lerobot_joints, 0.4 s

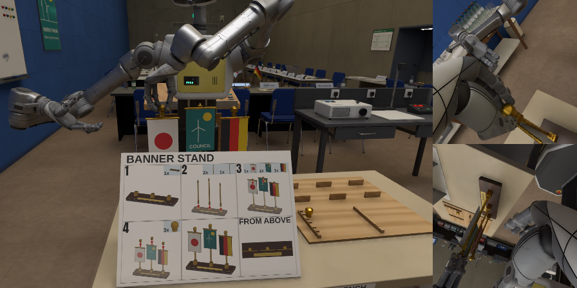R joints -10 53 20 89 -53 100 -76, 407 -427 293, 23 91 33, -10 36 -93, 104, tips 9 -10 133, 25 112 135, 7 113 135, -11 113 131. L joints 116 24 -115 86 -8 42 95, 495 -175 323, 0 0 -100, 48 88 0, 16, tips 15 -32 134, 26 -64 136, 6 -65 136, -11 -58 131. Torso joints 787. Base. Camera 1476 -156 509, -94 16 -31, 16 99 2
{"right_j1.pos": -9.9, "right_j2.pos": 52.8, "right_j3.pos": 20.3, "right_j4.pos": 88.5, "right_j5.pos": -53.1, "right_j6.pos": 100.3, "right_j7.pos": -76.3, "right_grip.pos": 100, "right_thumb_x.pos": 8.8, "right_thumb_y.pos": -10.0, "right_thumb_z.pos": 133.1, "right_index_x.pos": 24.9, "right_index_y.pos": 112.3, "right_index_z.pos": 134.9, "right_middle_x.pos": 6.5, "right_middle_y.pos": 112.7, "right_middle_z.pos": 135.3, "right_ring_x.pos": -11.4, "right_ring_y.pos": 113.1, "right_ring_z.pos": 131.3, "left_j1.pos": 115.5, "left_j2.pos": 24.5, "left_j3.pos": -115.5, "left_j4.pos": 85.5, "left_j5.pos": -8.3, "left_j6.pos": 42.4, "left_j7.pos": 94.9, "left_grip.pos": 16, "left_thumb_x.pos": 15.4, "left_thumb_y.pos": -31.7, "left_thumb_z.pos": 134.2, "left_index_x.pos": 25.6, "left_index_y.pos": -63.7, "left_index_z.pos": 135.6, "left_middle_x.pos": 6.3, "left_middle_y.pos": -64.6, "left_middle_z.pos": 135.7, "left_ring_x.pos": -11.2, "left_ring_y.pos": -58.3, "left_ring_z.pos": 131.3, "t1.pos": 787.5, "forward.pos": 0.0, "left.pos": 0.0, "turn_left.pos": 0.0}

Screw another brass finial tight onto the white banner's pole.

{"right_j1.pos": -9.9, "right_j2.pos": 52.8, "right_j3.pos": 20.4, "right_j4.pos": 88.6, "right_j5.pos": -53.1, "right_j6.pos": 100.3, "right_j7.pos": -76.3, "right_grip.pos": 100, "right_thumb_x.pos": 8.8, "right_thumb_y.pos": -9.9, "right_thumb_z.pos": 133.1, "right_index_x.pos": 24.9, "right_index_y.pos": 112.2, "right_index_z.pos": 134.9, "right_middle_x.pos": 6.5, "right_middle_y.pos": 112.7, "right_middle_z.pos": 135.4, "right_ring_x.pos": -11.4, "right_ring_y.pos": 113.1, "right_ring_z.pos": 131.4, "left_j1.pos": 111.0, "left_j2.pos": 12.1, "left_j3.pos": -111.7, "left_j4.pos": 61.3, "left_j5.pos": -14.9, "left_j6.pos": 80.2, "left_j7.pos": 62.8, "left_grip.pos": 1, "left_thumb_x.pos": 14.5, "left_thumb_y.pos": -52.7, "left_thumb_z.pos": 127.9, "left_index_x.pos": 22.5, "left_index_y.pos": -49.2, "left_index_z.pos": 130.4, "left_middle_x.pos": 6.2, "left_middle_y.pos": -58.9, "left_middle_z.pos": 133.4, "left_ring_x.pos": -11.2, "left_ring_y.pos": -58.2, "left_ring_z.pos": 131.3, "t1.pos": 787.5, "forward.pos": 0.0, "left.pos": -0.1, "turn_left.pos": 0.0}
